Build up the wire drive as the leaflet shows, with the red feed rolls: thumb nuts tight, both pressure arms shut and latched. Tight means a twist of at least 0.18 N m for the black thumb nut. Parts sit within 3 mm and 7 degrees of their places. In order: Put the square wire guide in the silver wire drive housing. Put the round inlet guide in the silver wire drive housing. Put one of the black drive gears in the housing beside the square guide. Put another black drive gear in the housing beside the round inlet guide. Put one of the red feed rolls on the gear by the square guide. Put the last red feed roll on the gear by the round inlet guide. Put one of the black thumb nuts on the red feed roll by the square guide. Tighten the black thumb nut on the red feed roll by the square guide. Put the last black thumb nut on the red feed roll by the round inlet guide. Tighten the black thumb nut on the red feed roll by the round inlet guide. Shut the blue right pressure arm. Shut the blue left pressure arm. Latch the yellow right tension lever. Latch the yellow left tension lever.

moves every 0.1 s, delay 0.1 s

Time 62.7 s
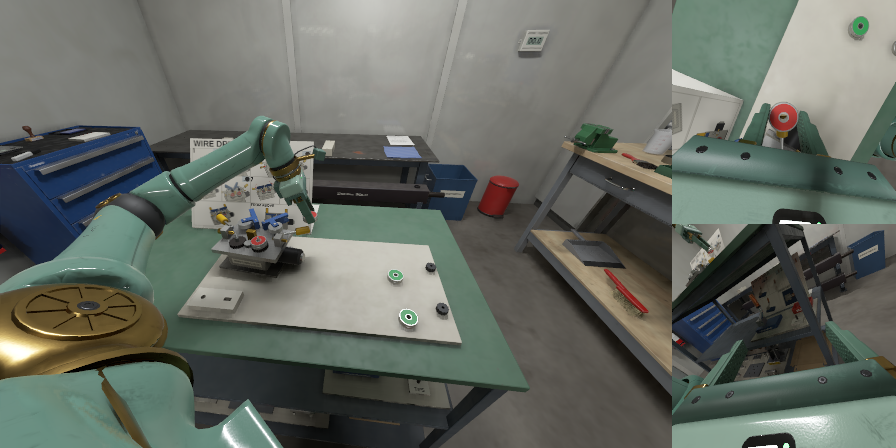C536 R586664233477507597594527521110e565606147 L477581374534594504512500401038e405549326 E540536

L440496485500503501500e460419454
L439500485e471428451
L438503485500501500500e479452454
L441505486
L453506489
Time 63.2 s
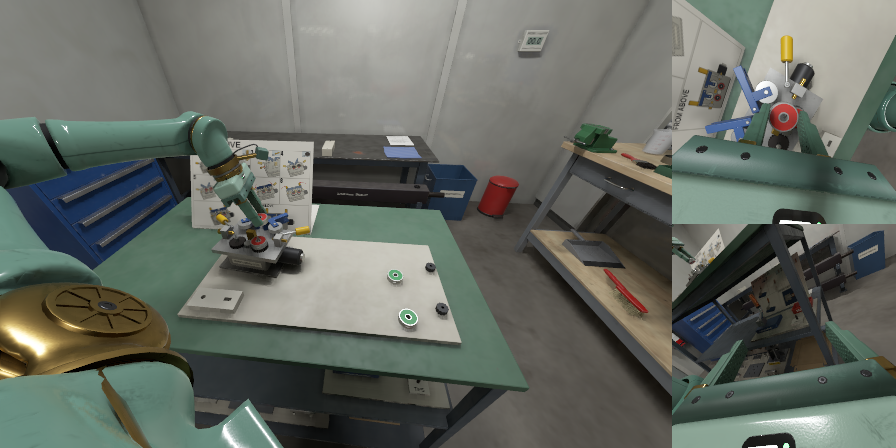C536 R586664233476507597594527521110e565606147 L449582366534594503508500400038e390519303 E540536

L471510493
L487510496
L495506499
hold
hold
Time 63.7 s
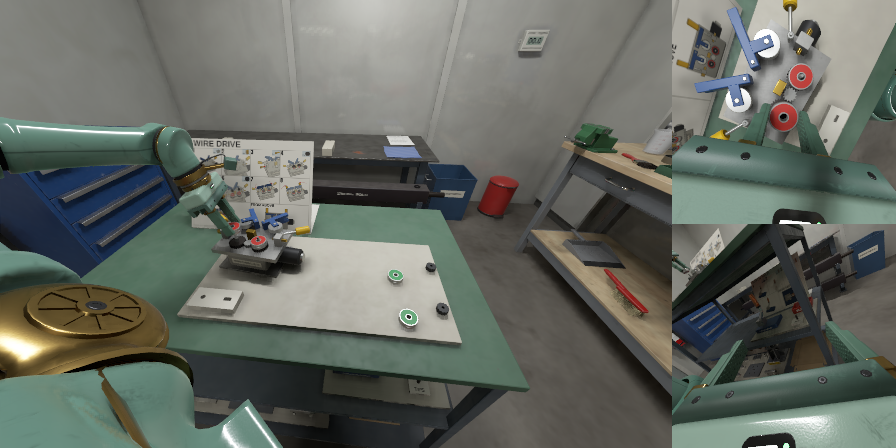C536 R586664233477507597594527521110e565606147 L438586364534594503508500400038e389517299 E540536

hold
hold
L501505500500501499500
L501511501
L501515501499500499500
L500518500
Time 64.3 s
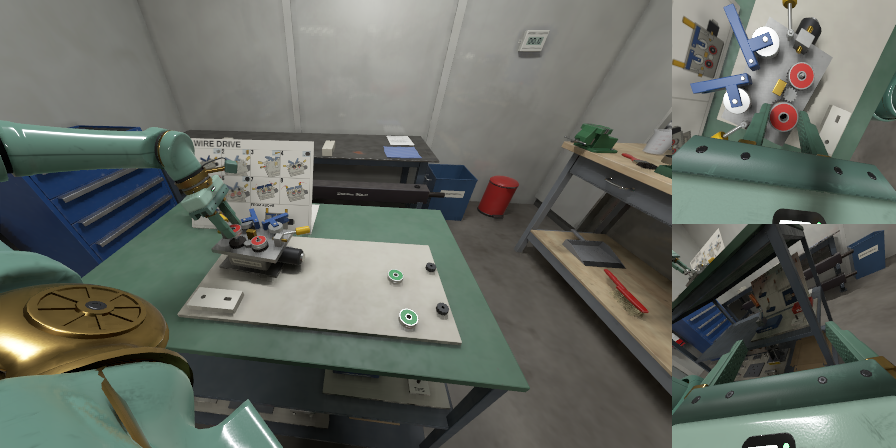C536 R586664233477507597594527521110e565606147 L438589364535594502507500400038e389519300 E540536

L499515499
L500511499
L500505499
hold
hold
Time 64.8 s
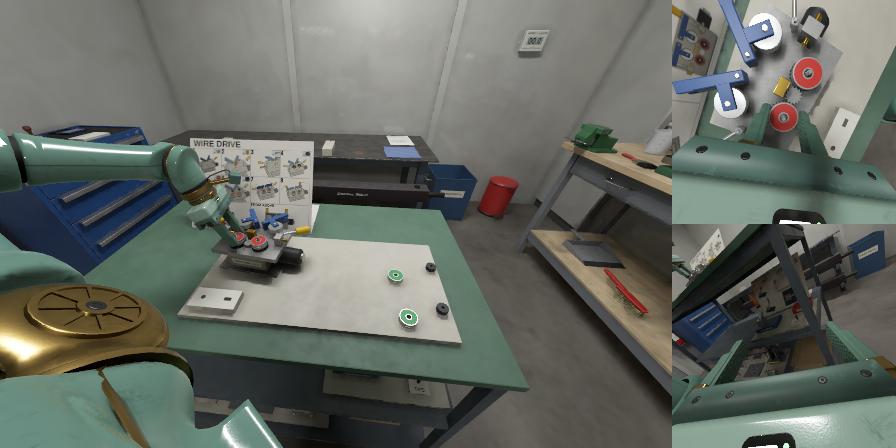C536 R586664233477507597594527521110e565606147 L438595364535594502508499400038e389521301 E540536

L500502499500500500510
L500502499500500500507
hold
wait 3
L500497500
L501488499
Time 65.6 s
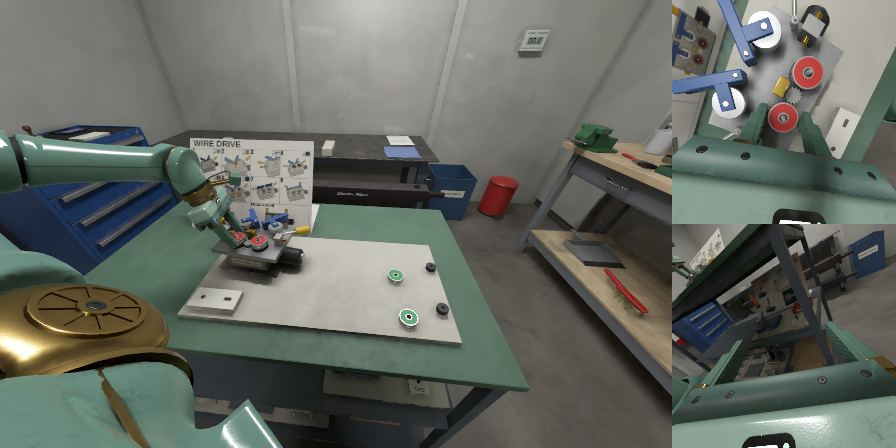C536 R586664233477507597594527521110e565606147 L439595364535594502508499400045e389521301 E540536

L505477498500499501500
L522469493498495501500
L539467488496490502497e504496505
L552474484495487503500
L558482482495484503500
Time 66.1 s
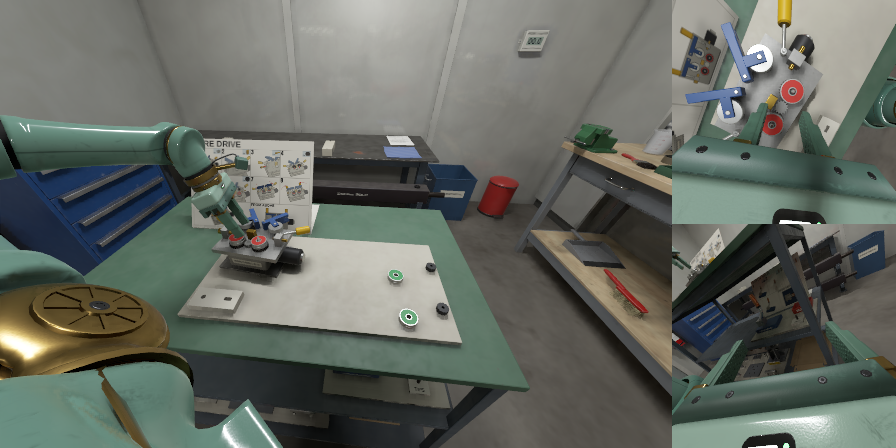C536 R586664233477507597594527521110e565606147 L450582361532595502518496402042e391518303 E540536

L559495481494483503500
L559505481494483504500e519541543
L548509485495485503500e521570544
L535508489497486502500e526587536
L530506491498487501500
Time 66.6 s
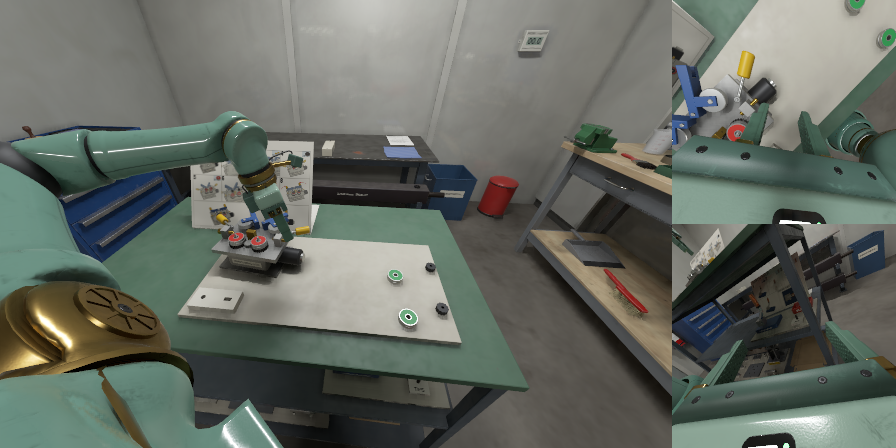C536 R586665233477507597594527521110e565606147 L479583351524597501548489413042e401545323 E540536

L532506490497489502500
L542508487496486503500
L553510483496481504500
L560512480496479505500e564515527
L562512480496478505500e564502524
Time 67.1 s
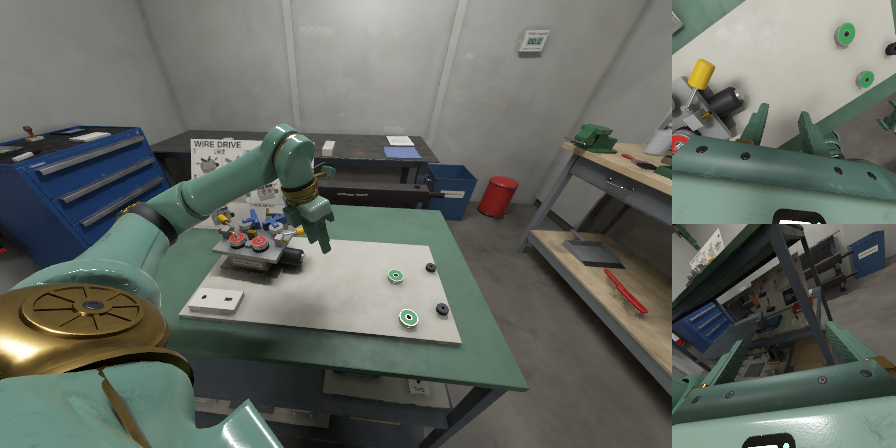C536 R587665234477507597594527521110e565606147 L500587345519598501569487429042e428563337 E540536

L560512481497478505500e562494518
L560513480497478505500e563490513
L559512480497479504500e562487507
L560513480497479504500e562487502
L561513481498480503500e564490495
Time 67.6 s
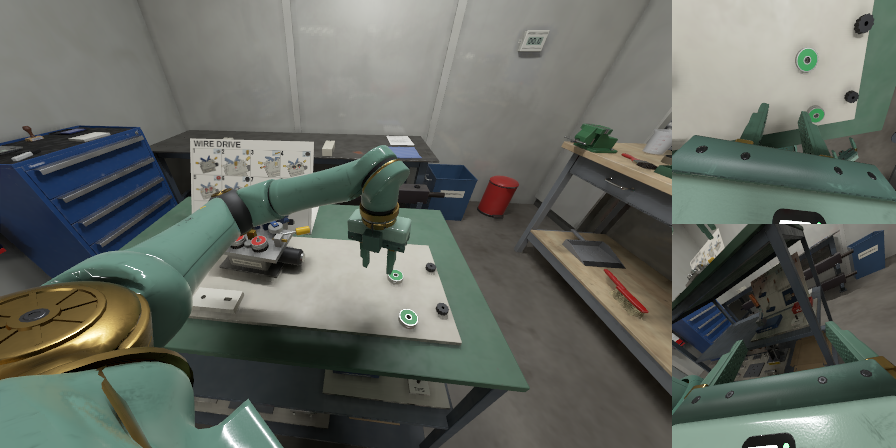C536 R586664233477507597594527521110e565606147 L532593335508600500592493462042e462557343 E540536

L560513481499482503500e562493489
L556514482499483503500e559496484
L550516483499485502500e552498481
L534518489499489501500
L516519495500493500500
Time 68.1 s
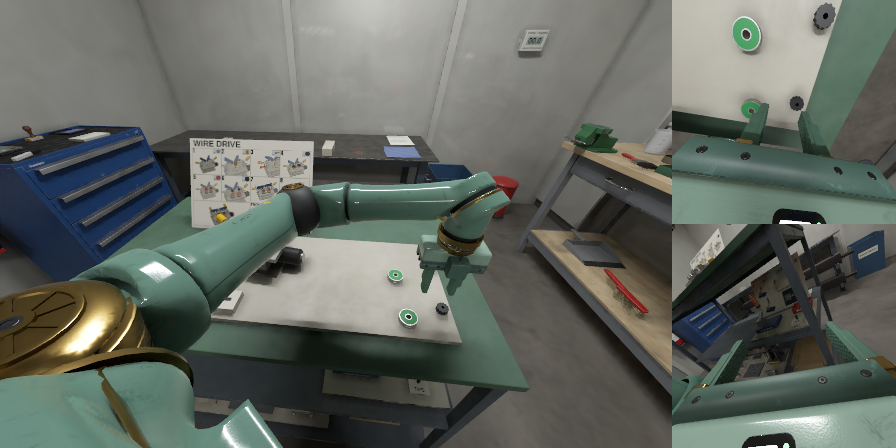C536 R586664233477507597594527521110e565606147 L562601326500600500600500494042e490555336 E540536

L504514499
L500506501
L500501500
hold
hold
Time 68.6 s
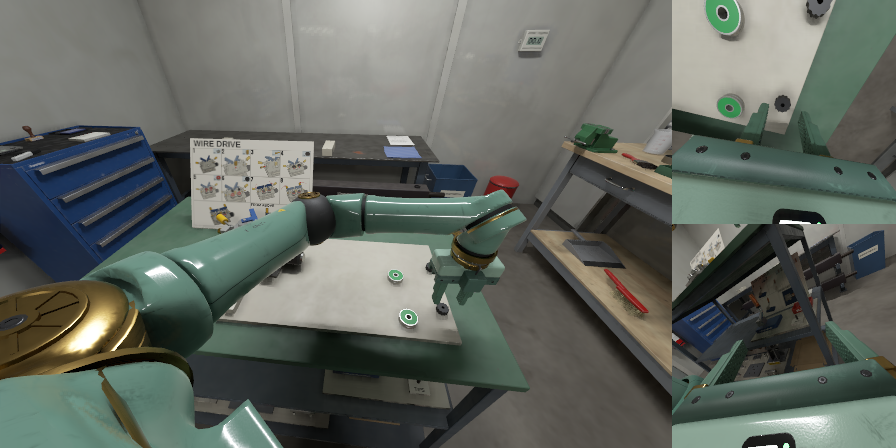C536 R586664233477507597594527521110e565606147 L563605325500600500600500497042e491557335 E540536

hold
hold
L498508500
L497516501499499501500
L497518501
L499515500500500500500e498502500
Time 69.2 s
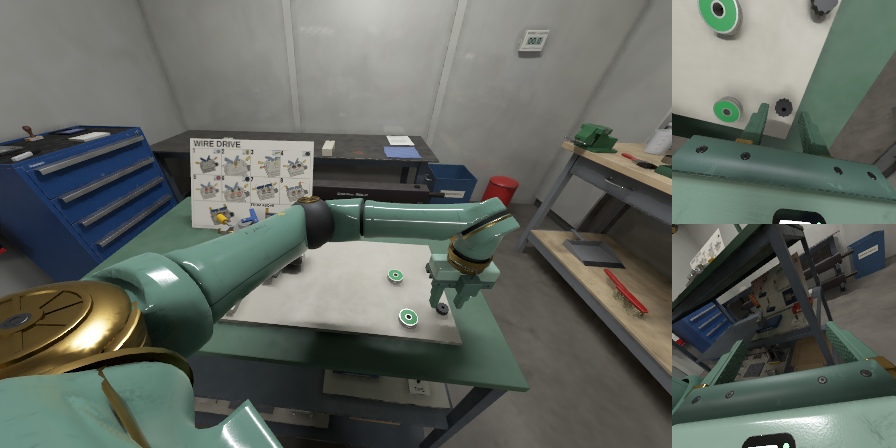C536 R586664233477507597594527521110e565606147 L562611326499600499600501497042e490560334 E540536

L500509500
hold
hold
hold
L499499500500500500460
L499499500500500500460
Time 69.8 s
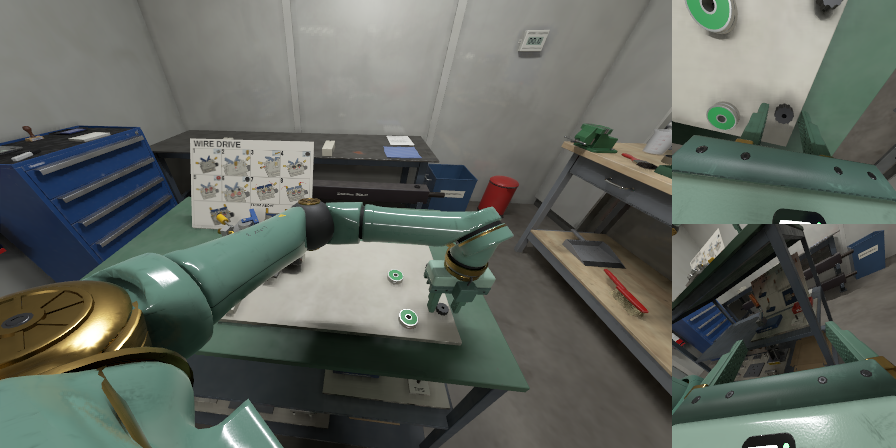C536 R586664233477507597594527521110e565606147 L562613326500600499600500497038e490560335 E540536

L500499500500500500462
hold
L498495500500499500500
L493487501500498500500
L481483506500492500500
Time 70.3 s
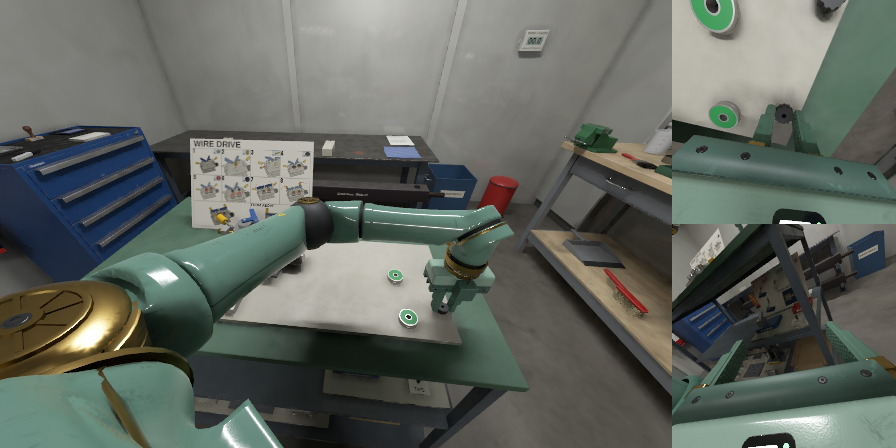C536 R586664233477507597594527521110e565606147 L560609326500600500600500500025e489559335 E540536

L465484512500484500500
L451486516500477500500
L444486518499472500500
L442486518499468501500
L442486519499465501500
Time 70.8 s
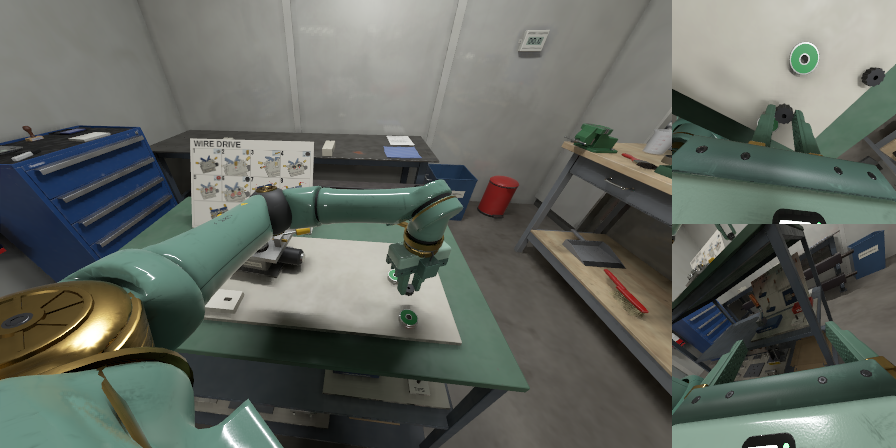C536 R586664233476507597594527521110e565606147 L537602334501600500592499540025e465558343 E540536

L442486519500463501500
L441486519500461501500
L441486519499459501500
L441487519499459501500
L441487519499459502500
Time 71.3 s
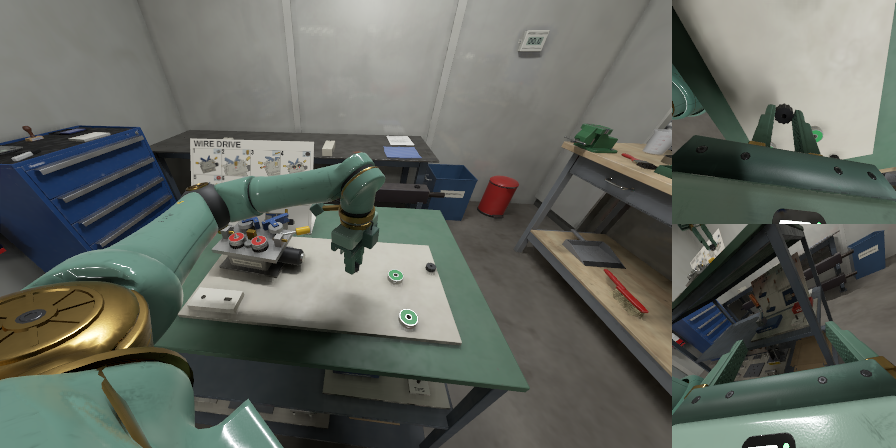C536 R586664233476507597594527521110e565606147 L507595344501600500543500590025e435556341 E540536

L441486519500459501500
L441485519500460501500
L442486518499462501500
L441486519499463501500
L442486519500465501500
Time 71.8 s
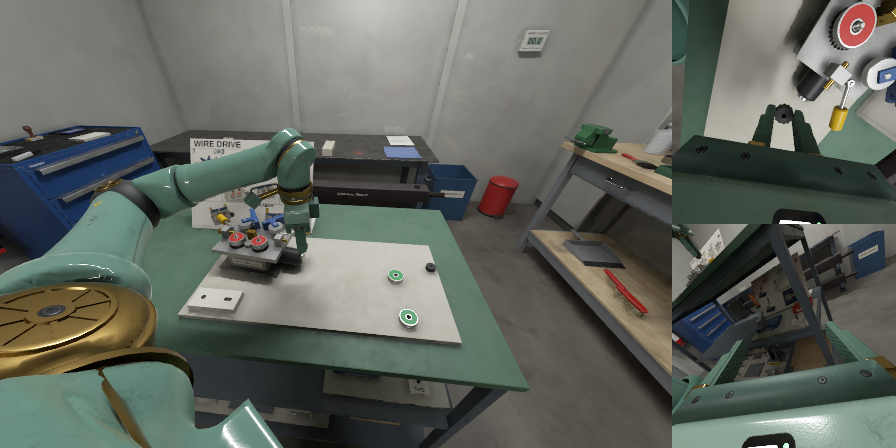C536 R586664233477507597594527521110e565606147 L473587355500600499468501595025e409548330 E540536

L445486518501469501500
L450488516500475501500
L462494512500481500500
L477503508500487500500
L489506504501492501500
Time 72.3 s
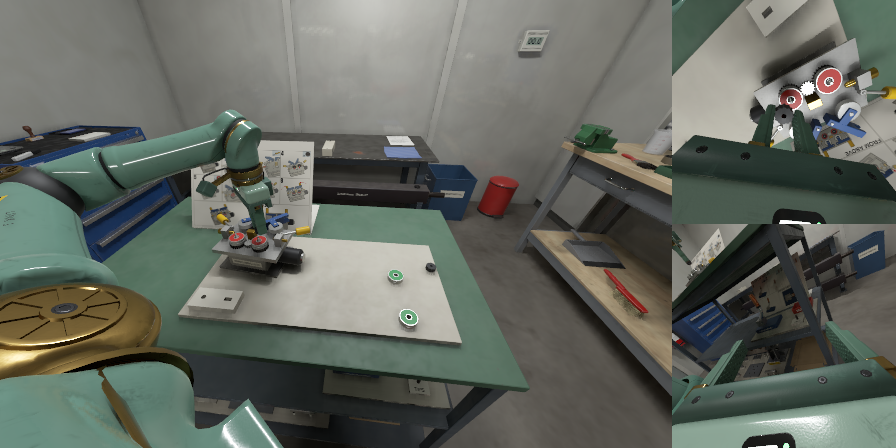C536 R586664233477507597594527521110e565606147 L453585361500600499435501576025e396539318 E540536

L496504501
L499501499500499500500
hold
hold
hold
hold
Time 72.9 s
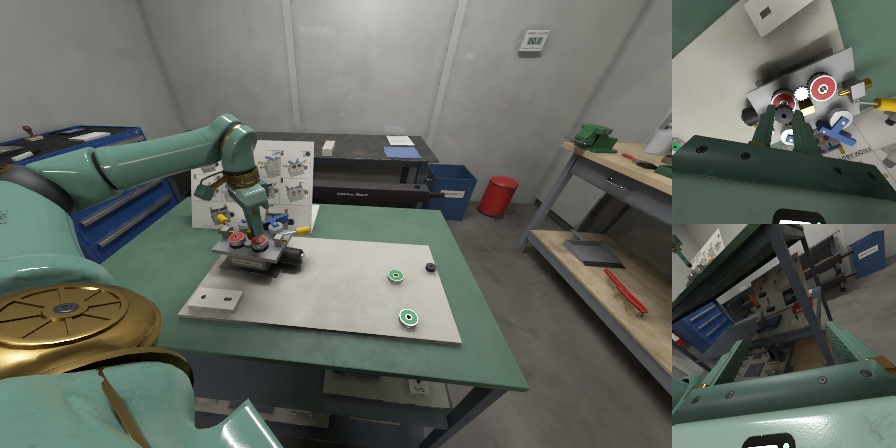C536 R586664233477507597594527521110e565606147 L453586361500600499434501575025e396538317 E540536

hold
L500501499
L499504499501500499500
L499505499
L500504500
L501504501
L501504501
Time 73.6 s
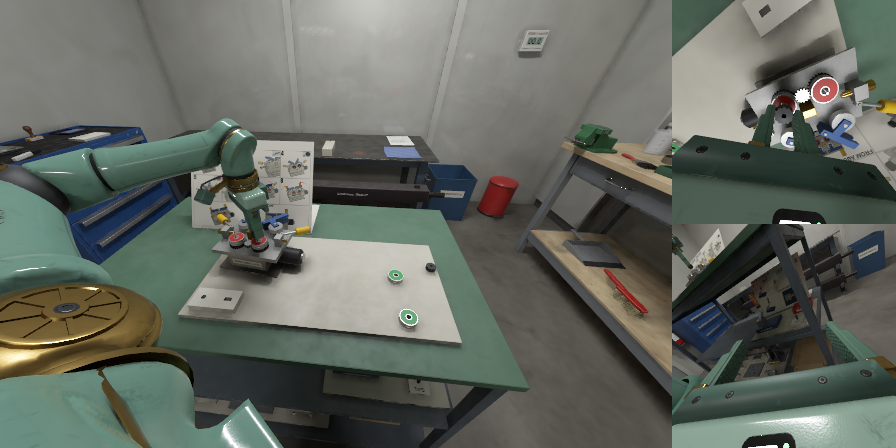C536 R586664233477507597594527521110e565606147 L453588361501600500434500575025e395538317 E540536

L501504501
L500504500
L500505500
L500504500
hold
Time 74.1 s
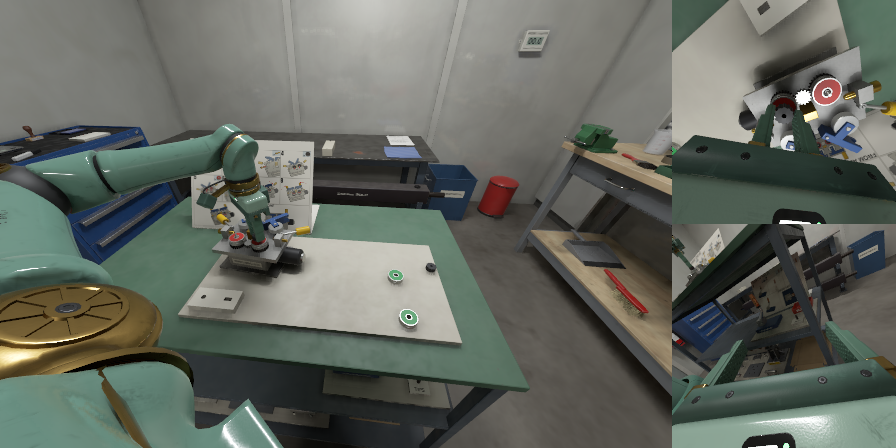C536 R586664234477507597594527521110e565606147 L453590361501600500434500575025e395538317 E540536

hold
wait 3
L501502500500513500500
L501501500500528500500
L501501500500544500500
L501501500500554501500
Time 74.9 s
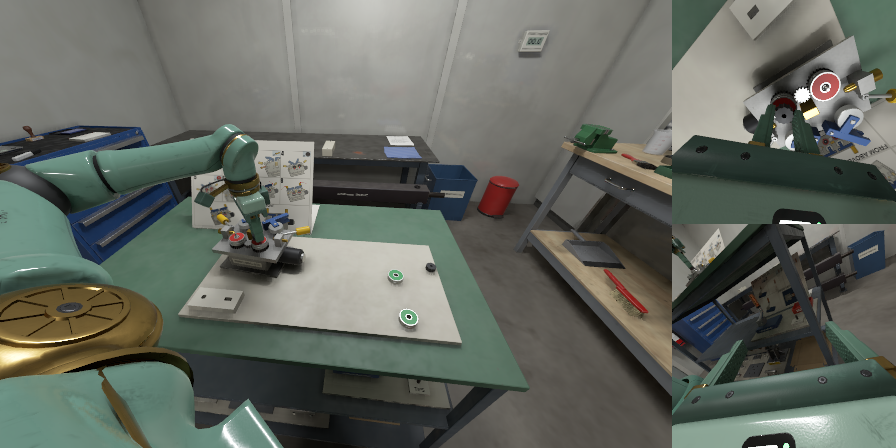C536 R586664233477507597594527521110e565606147 L453590361501600500456500590025e395538317 E540536

L501501500500558501500
L501501500500559500500
L501501500500560500500
L501500500500560500500
L501500500500559500500
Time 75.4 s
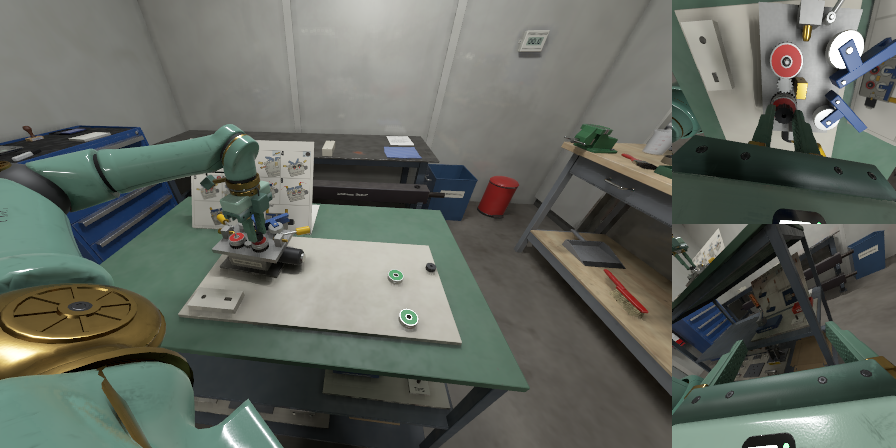C536 R586664233477507597594527521110e565606147 L453590361500600500565500576025e396537317 E540536

L501500500500560500500
L501500500500561500500e499503500
L501500500500559500500
L501500500500559500500
L501500500501560500500
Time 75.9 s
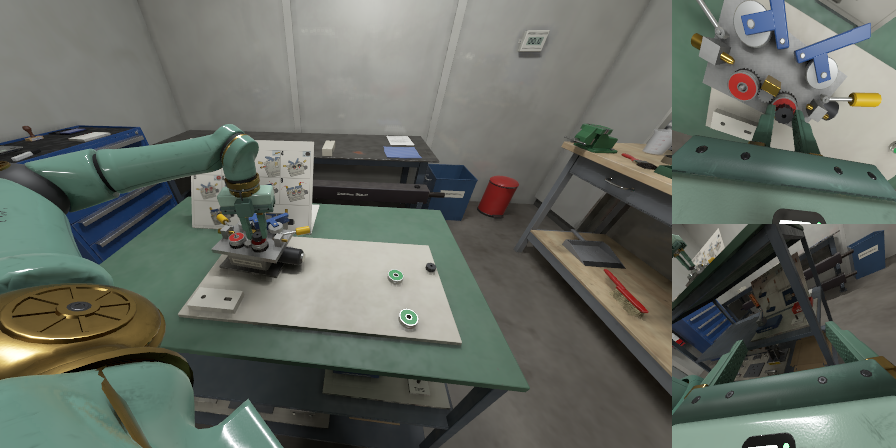C536 R586664233477507597594527521110e565606147 L453590361501600500599499490025e396537317 E540536

L501500500501560500500
L501500500500560500500
L501500500500560501500
L501500500501559501500
L501500500500559500500
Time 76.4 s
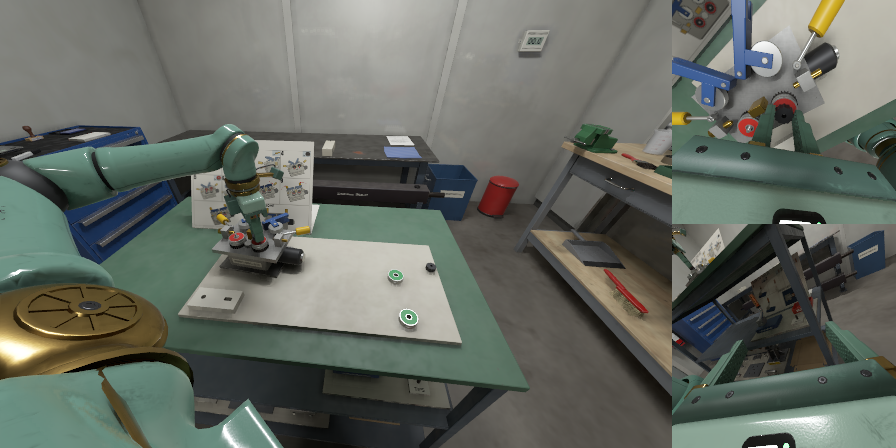C536 R586664233477507597594527521110e565606147 L453590361500600500527500404025e396536317 E540536

L501499500500560500500
L501499500500560500500e500500500
L501499500500560500500
L501499500500559500500
L501499500500560500500
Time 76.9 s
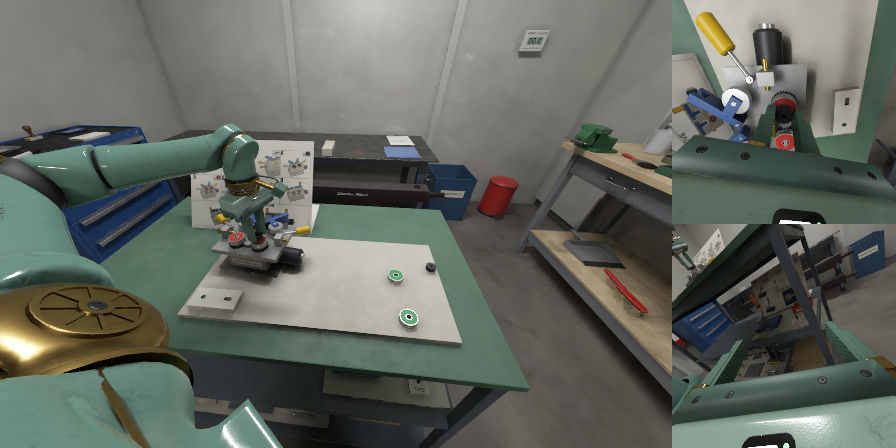C536 R586664233477507597594527521110e565606147 L453590361501600500436500423025e396535316 E540536

L501499500500560500500e501500501
L501499500500558500500
L501499500501548500500
L501499500501537500500
L501499500500521500500
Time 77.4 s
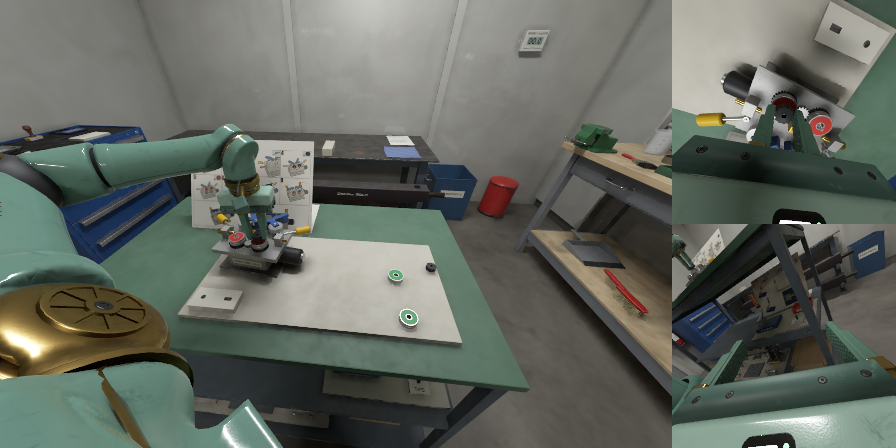C536 R586664233477507597594527521110e565606147 L453590361501600500401501515025e395533316 E540536

hold
hold
hold
L501499500501500500510
L501499500501500500508
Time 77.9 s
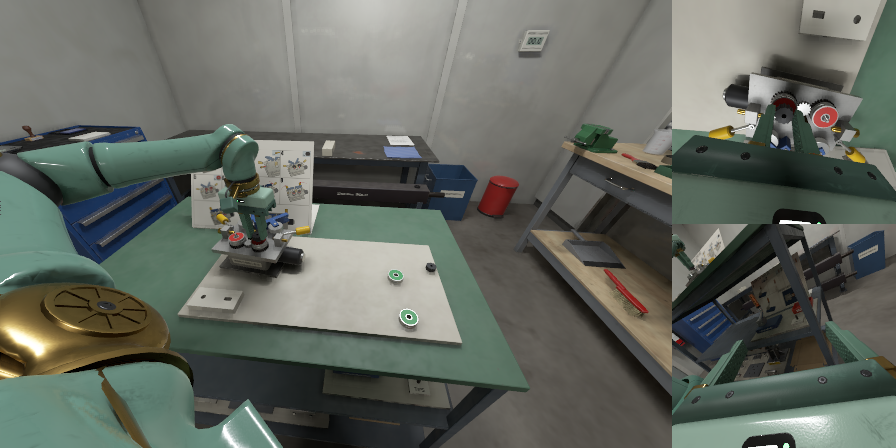C536 R586664233477507597594527521110e565606147 L453590361501600500402501522032e396533316 E540536

hold
hold
L500499500500498500500
L500497500500496500500
L500496500500488500500
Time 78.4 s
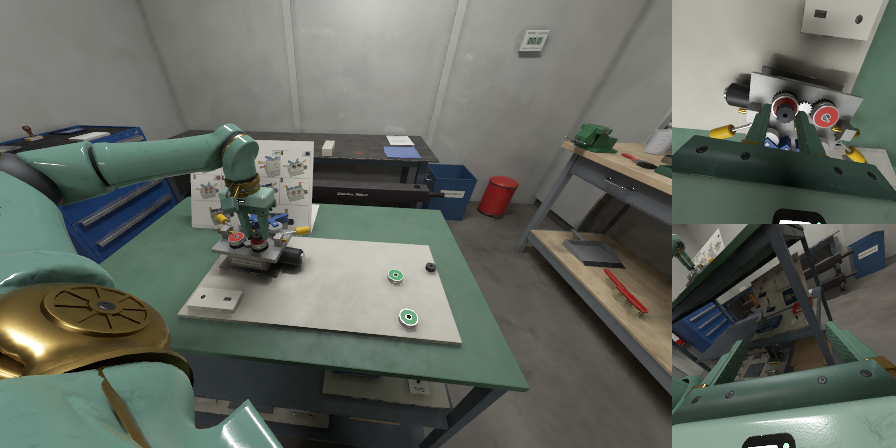C536 R586664233477507597594527521110e565606147 L453590361501600500402501519033e395533316 E540536

L500496500500477500500
L500497500500464500500
L500499500499451500500
L500500500500442499500e500506501
L500500500500439499500
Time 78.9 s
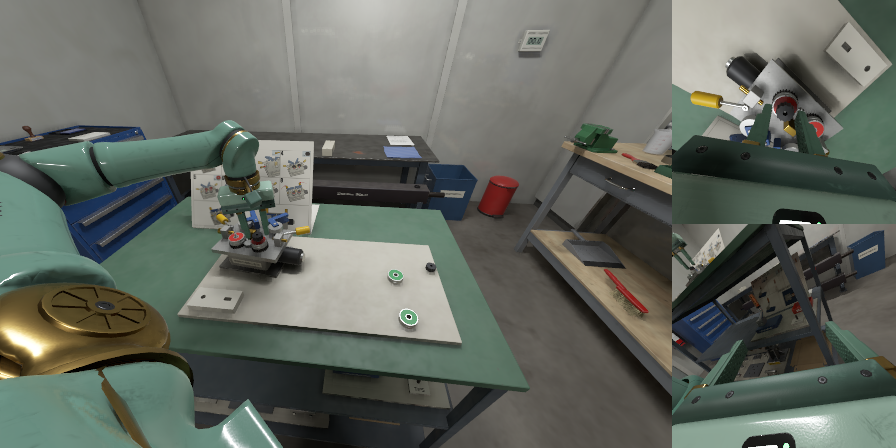C536 R586664233477507597594527521110e565606147 L453589361501600500420501440033e396535317 E540536

L500499499500440499500
L500500499500440500500
L500500500500440500500
L500500500500440499500
L500499500500439499500
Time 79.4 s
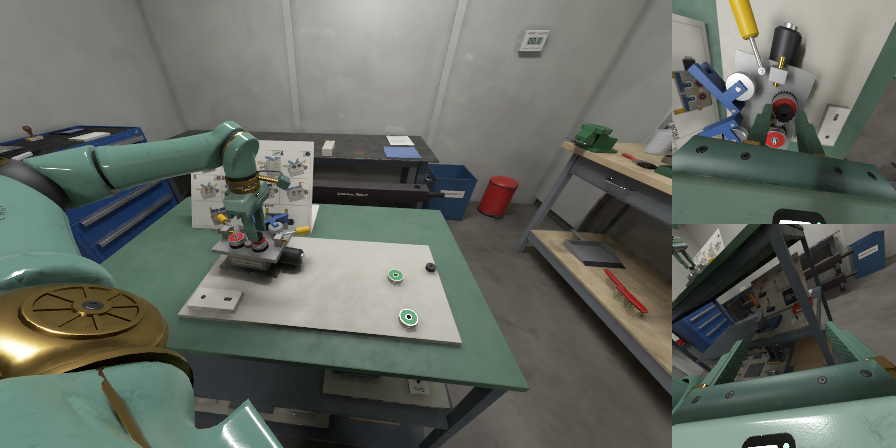C536 R586664233477507597594527521110e565606147 L453589361501600500516500401033e396536317 E540536

L500499499500440500500
L500500500500440500500
L500500500500440500500
L499500500500440499500
L500500499500440499500
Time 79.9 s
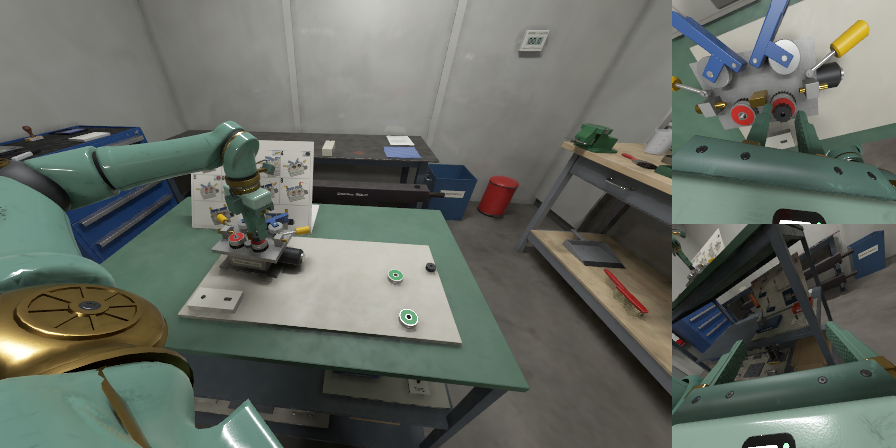C536 R586664233477507597594527521110e565606147 L453589361501600500591499460033e396536317 E540536

L500499499500439500500
L500499500500440500500
L500500500500440500500
L499500500500440500500
L500500500500440499500e500504501
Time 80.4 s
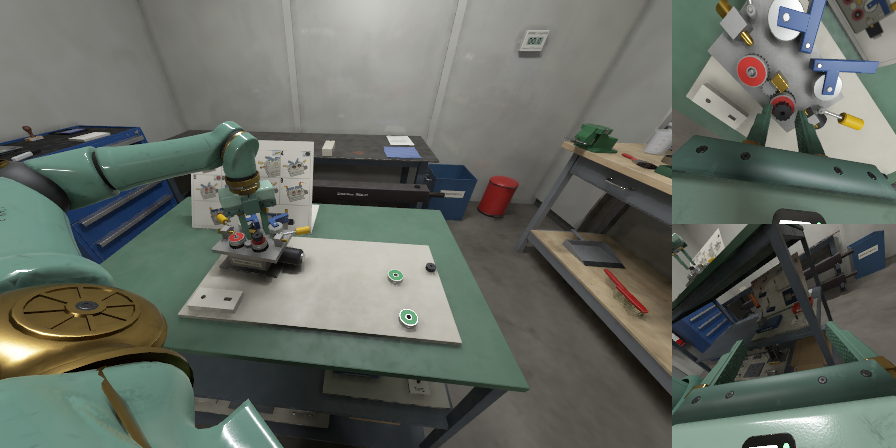C536 R586664233477507597594527521110e565606147 L453589361500600500577500564033e396537317 E540536

L500499500500440499500
L500499499500440500500
L500500499499439500500
L500500500500440499500
L500500500500440499500
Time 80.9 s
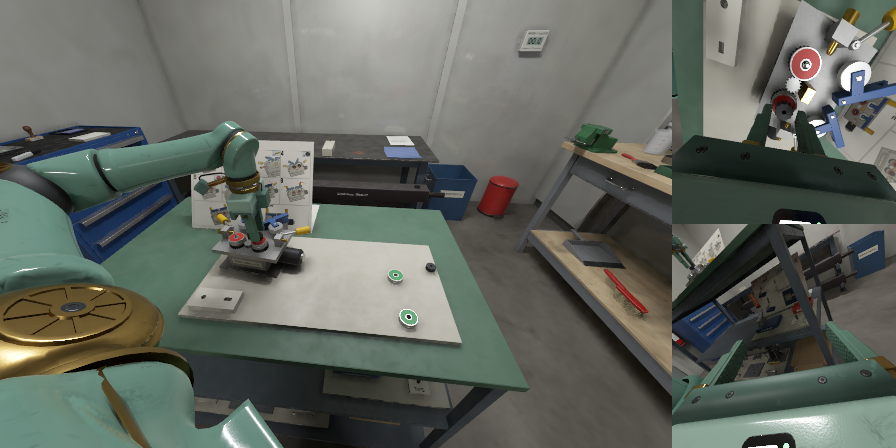C536 R586664233477507597594527521110e565606147 L453589361501600500467500594033e395538317 E540536

L500501499500446500500
L500503500499457500500
L500504500500471500500
L500502500500487500500
hold
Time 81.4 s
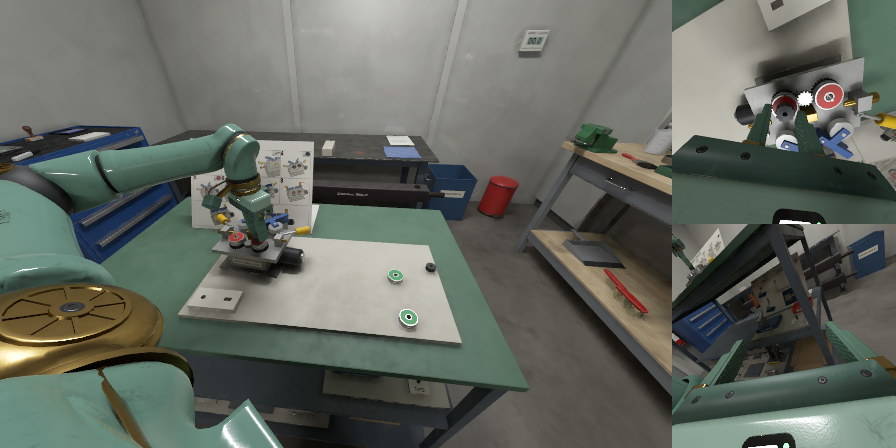C536 R586664233477507597594527521110e565606147 L453590361500600500422500562033e396538317 E540536

hold
hold
L499500500500500500467
hold
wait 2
L500500499500507500500
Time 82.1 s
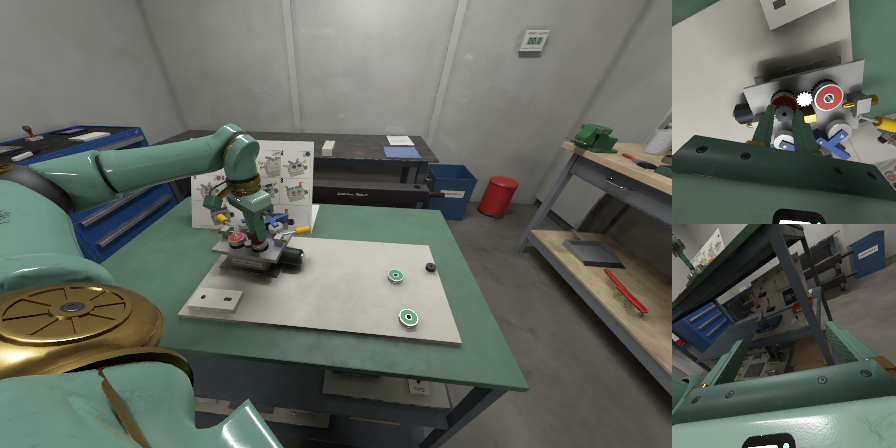C536 R586664233477507597594527521110e565606147 L453590361500600500422500562025e396538317 E540536

L500500499500519500500
L500500499500533500500
L500500499500546500500
L500500499500553500500
L499500499500556500500
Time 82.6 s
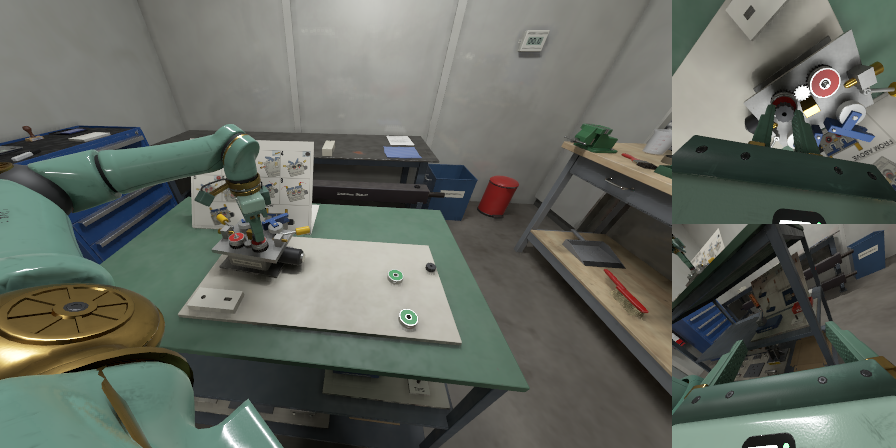C536 R586664233477507597594527521110e565606147 L453590361501600500466500594025e396537317 E540536

L499500499500556500500e499503500
L499500500500556501500
L499500500501556501500
L499500501501556500500
L499500501500557500500
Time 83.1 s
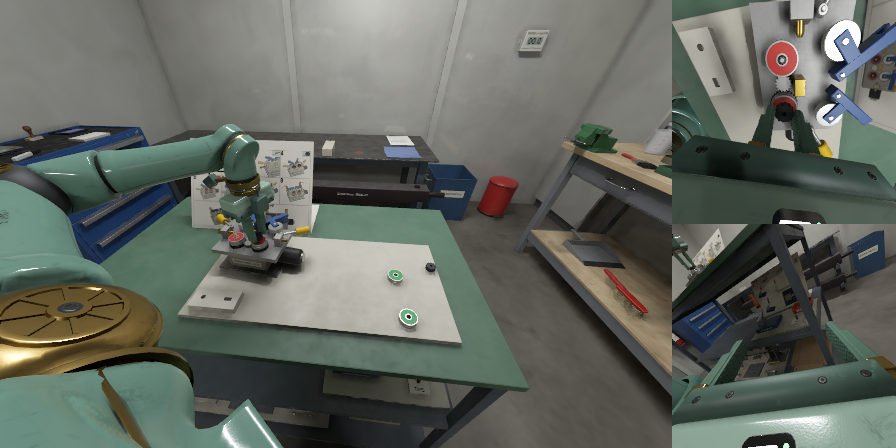C536 R586664233477507597594527521110e565606147 L453590361501600500571500571025e395538317 E540536

L500500501500557500500
L500500501501556500500
L500500502501556500500
L500500502501557500500
L501500502501557500500
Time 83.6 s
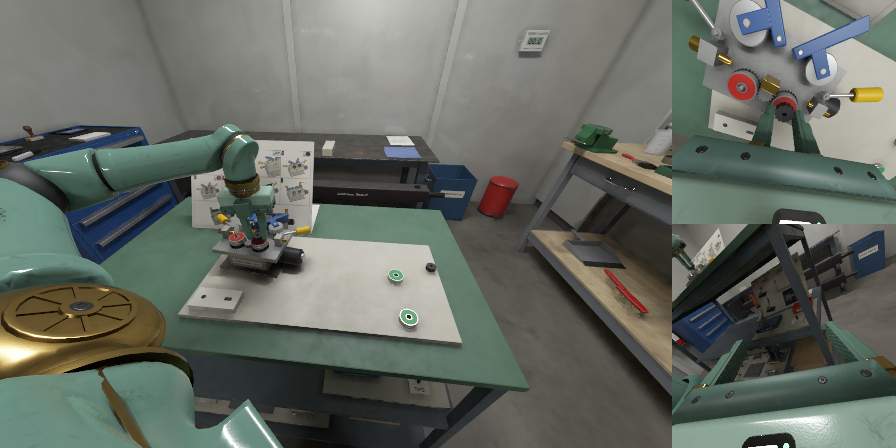C536 R586664234477507597594527521110e565606147 L453590361501600499597499476025e395537317 E540536

L501500502501557500500
L502500502501557500500
L502500501501557500500
L502500501501556500500
L502500501501557500500e500501500
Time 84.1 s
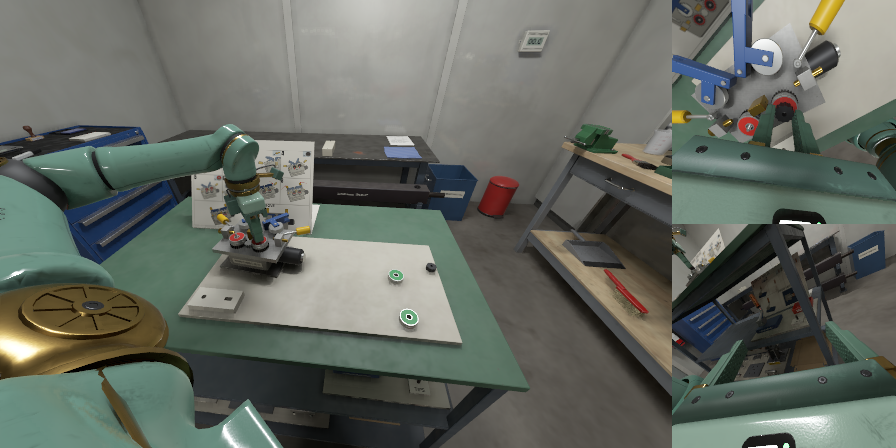C536 R587664233477507597594527521110e565606147 L453590361500600500529500404025e396535316 E540536

L503500500500557500500
L503500500500556499500
L503500500500557499500
L503499499500557500500
L503499499500557500500
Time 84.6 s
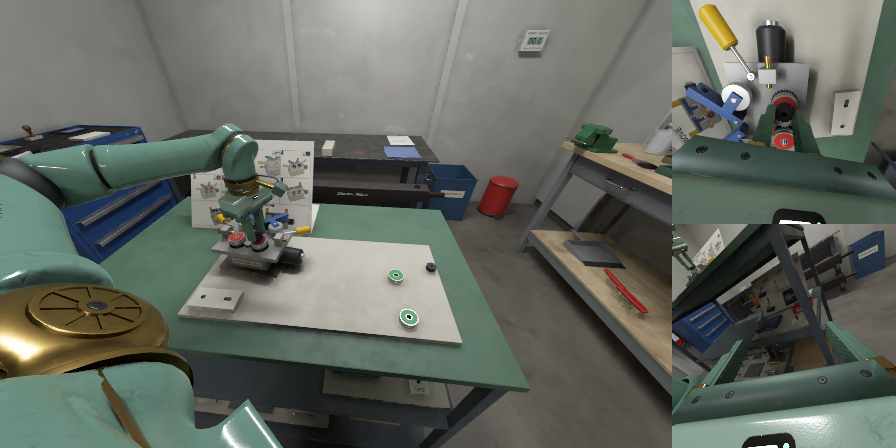C536 R586664233477507597594527521110e565606146 L453590361500600501433500426025e396534316 E540536

L502499499499557500500e500502501
L502499498499557500500
L502499498499551500500
L502499498500541500500
L501499498500527500500
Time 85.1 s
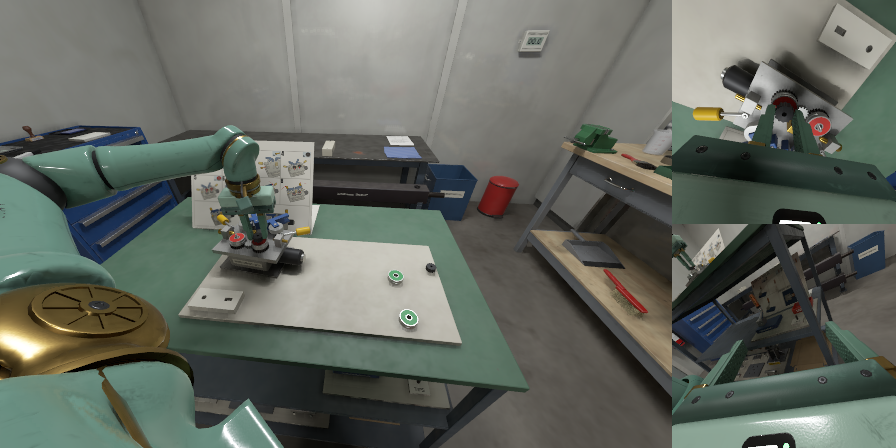C536 R587665234476507597594527521110e565606147 L453591361501600500400501505025e396535316 E540536

L501499498500513500500
hold
hold
L501499498499499500510
L501499498499499500508
